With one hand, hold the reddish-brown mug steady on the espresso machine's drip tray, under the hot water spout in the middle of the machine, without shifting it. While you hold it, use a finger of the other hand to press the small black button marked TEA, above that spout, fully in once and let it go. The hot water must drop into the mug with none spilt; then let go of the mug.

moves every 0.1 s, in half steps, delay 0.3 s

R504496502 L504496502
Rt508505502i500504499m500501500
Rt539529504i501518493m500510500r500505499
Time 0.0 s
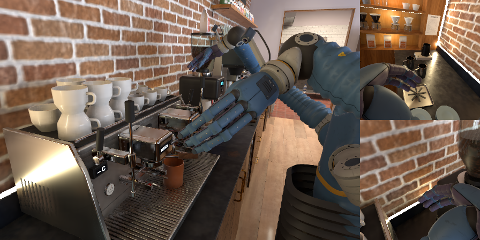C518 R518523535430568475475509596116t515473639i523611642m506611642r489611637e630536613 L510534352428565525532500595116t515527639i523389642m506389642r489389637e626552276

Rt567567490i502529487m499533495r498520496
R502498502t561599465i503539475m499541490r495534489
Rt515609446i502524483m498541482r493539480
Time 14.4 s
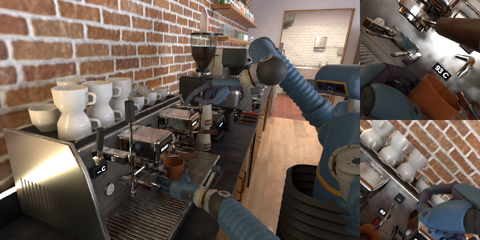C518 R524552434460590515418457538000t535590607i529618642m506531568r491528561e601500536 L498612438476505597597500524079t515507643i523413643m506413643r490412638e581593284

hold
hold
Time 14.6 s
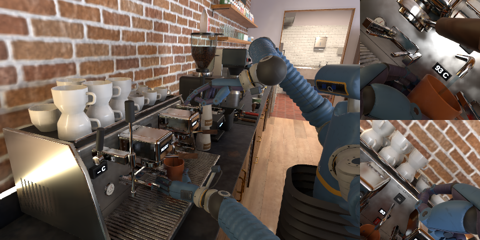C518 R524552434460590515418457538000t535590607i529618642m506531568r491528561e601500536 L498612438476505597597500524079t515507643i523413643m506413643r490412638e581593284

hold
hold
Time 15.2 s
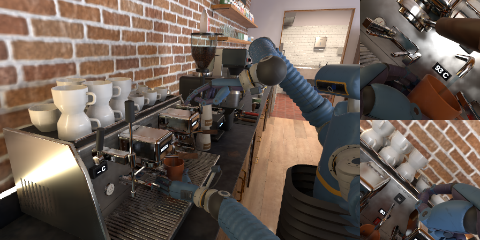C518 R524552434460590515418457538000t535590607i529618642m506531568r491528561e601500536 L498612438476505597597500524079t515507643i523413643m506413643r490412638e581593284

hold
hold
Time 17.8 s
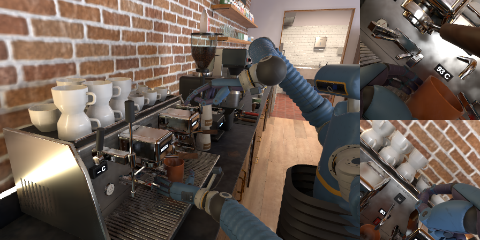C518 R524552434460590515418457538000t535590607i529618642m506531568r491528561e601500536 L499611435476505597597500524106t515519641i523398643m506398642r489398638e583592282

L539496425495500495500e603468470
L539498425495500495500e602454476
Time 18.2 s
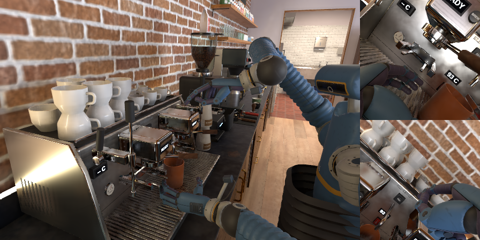C518 R524552434460590515418457538000t535590607i529618642m506531568r491528561e601500536 L505611420476508597597498525106t515519641i523398643m506398642r489398638e602585275

Le506496499
hold
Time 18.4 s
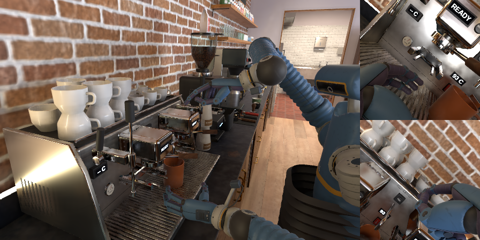C518 R524552434460590515418457538000t535590607i529618642m506531568r491528561e601500536 L508612413476510597597497525106t515519641i523398643m506398642r489398638e613580272

hold
L502496502
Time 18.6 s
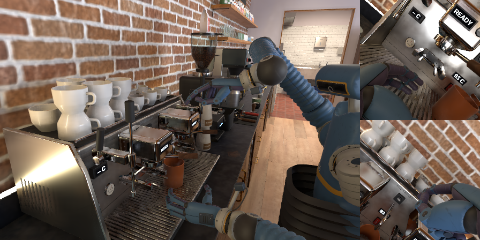C518 R524552434460590515418457538000t535590607i529618642m506531568r491528561e601500536 L511612410476511597597497524106t515519641i523398643m506398642r489398638e618577272

hold
hold
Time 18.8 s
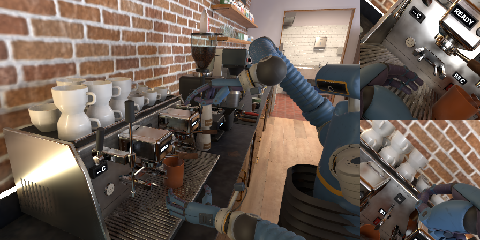C518 R524552434460590515418457538000t535590607i529618642m506531568r491528561e601500536 L510612410476511597597496524106t515519641i523398643m506398642r489398638e617577272

L502494502
hold
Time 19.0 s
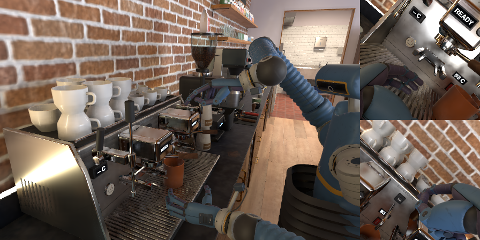C518 R524552434460590515418457538000t535590607i529618642m506531568r491528561e601500536 L510612410477511597597496524106t515519641i523398643m506398642r489398638e618577272

hold
L502496502
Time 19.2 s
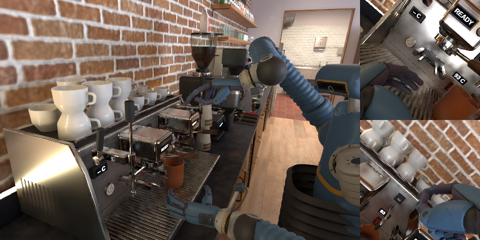C518 R524552434460590515418457538000t535590607i529618642m506531568r491528561e601500536 L510612410477511597597496524106t515519641i523398643m506398642r489398638e617577272

hold
hold
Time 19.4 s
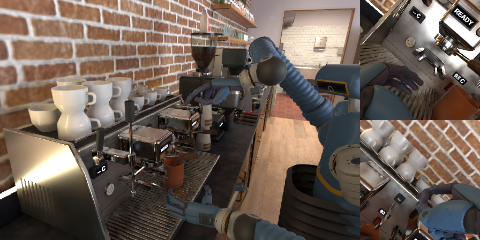C518 R524552434460590515418457538000t535590607i529618642m506531568r491528561e601500536 L510612410477511597597496524106t515519641i523398643m506398642r489398638e618577272

hold
hold
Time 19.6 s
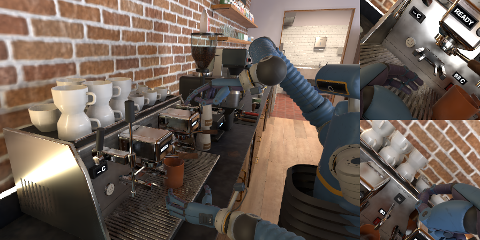C518 R524552434460590515418457538000t535590607i529618642m506531568r491528561e601500536 L510612410477511597597496524106t515519641i523398643m506398642r489398638e618577272

done
